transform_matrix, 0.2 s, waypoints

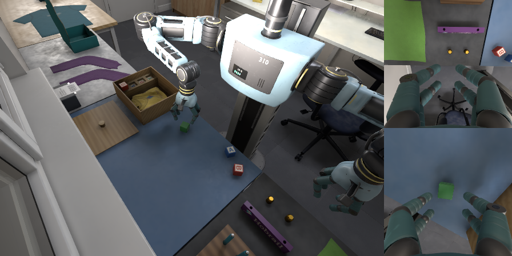R 316 -146 64, 9 4 -100, 48 -88 1, 56, tips 19 -36 131, 19 36 131, -19 36 131, -19 -36 131. L 348 406 222, 1 0 -100, -11 -99 0, 26, tips 19 21 131, 19 -21 131, -19 -21 131, -19 21 131. Base. Camera 741 259 716, -48 -41 -78, -69 73 4
right matrix: 0.875 0.477 0.090 0.316 0.475 -0.879 0.041 -0.146 0.098 0.007 -0.995 0.064; gripper: 0.056; thumb: 0.019 -0.036 0.131; index: 0.019 0.036 0.131; middle: -0.019 0.036 0.131; ring: -0.019 -0.036 0.131
left matrix: 0.994 -0.112 0.007 0.348 -0.111 -0.994 -0.004 0.406 0.008 0.003 -1.000 0.222; gripper: 0.026; thumb: 0.019 0.021 0.131; index: 0.019 -0.021 0.131; middle: -0.019 -0.021 0.131; ring: -0.019 0.021 0.131
base: 0.000 0.000 0.000

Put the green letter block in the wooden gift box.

right matrix: 0.918 0.382 0.103 0.313 0.380 -0.924 0.036 -0.142 0.109 0.006 -0.994 0.061; gripper: 0.055
left matrix: 0.994 -0.112 0.007 0.348 -0.112 -0.994 -0.004 0.406 0.007 0.003 -1.000 0.222; thumb: 0.019 0.020 0.131; index: 0.019 -0.021 0.132; middle: -0.019 -0.021 0.132
